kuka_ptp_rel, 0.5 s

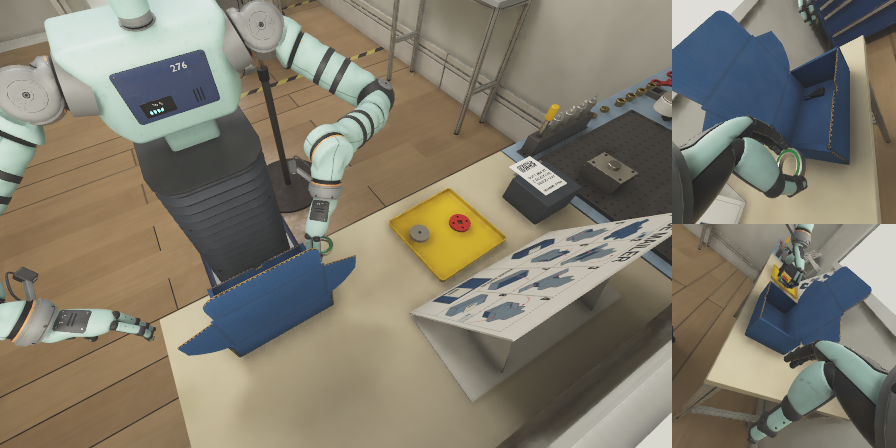R joints 41 56 -16 100 114 -95 -5, 511 -254 900, 0 0 -100, 41 91 0, 81, tips 12 -11 103, 18 89 104, 3 90 105. L joints 50 51 -37 113 81 -84 42, 510 137 883, 0 1 -100, -76 65 1, 38, tips 12 -13 104, 18 -63 105, 3 -66 105. Torso joints 209. Base. Camera 859 9 1463, -52 26 -81, 49 87 -4

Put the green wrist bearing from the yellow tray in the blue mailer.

R: PTP_REL {A1 -0.06, A2 0.01, A3 0.02, A4 0.06, A5 -0.02, A6 0.02, A7 0.01}
L: PTP_REL {A1 11.02, A2 -15.76, A3 -6.92, A4 -16.57, A5 14.02, A6 0.22, A7 -31.48}
L: GRIP(24.0)
